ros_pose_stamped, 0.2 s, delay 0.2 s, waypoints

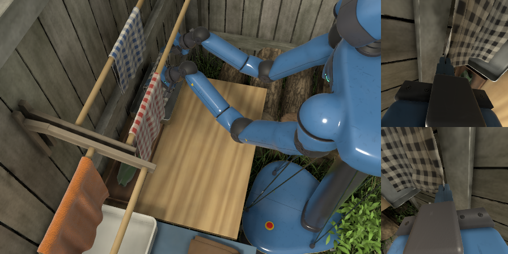R 796 -188 218, 80 11 -59, 58 8 81, 2. L 768 6 218, 80 11 -59, -59 -8 -81, 2. Base. Camera 155 811 1423, 25 -47 -85, -91 -41 -5
right_pose: {position: {x: 0.7959, y: -0.1877, z: 0.2179}, orientation: {x: 0.585, y: 0.672, z: 0.341, w: 0.299}}
right_gripper: {position: 0.0023}
left_pose: {position: {x: 0.7685, y: 0.0065, z: 0.2179}, orientation: {x: -0.672, y: 0.586, z: -0.296, w: 0.342}}
left_gripper: {position: 0.0024}
base: {forward: 0.0000, left: 0.0000, turn_left: 0.000}

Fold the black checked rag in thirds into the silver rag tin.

right_pose: {position: {x: 0.7837, y: -0.1889, z: 0.2348}, orientation: {x: 0.585, y: 0.672, z: 0.342, w: 0.299}}
right_gripper: {position: 0.0018}
left_pose: {position: {x: 0.7564, y: 0.0044, z: 0.2353}, orientation: {x: -0.672, y: 0.580, z: -0.301, w: 0.348}}
left_gripper: {position: 0.0018}
base: {forward: -0.0005, left: 0.0004, turn_left: 0.001}
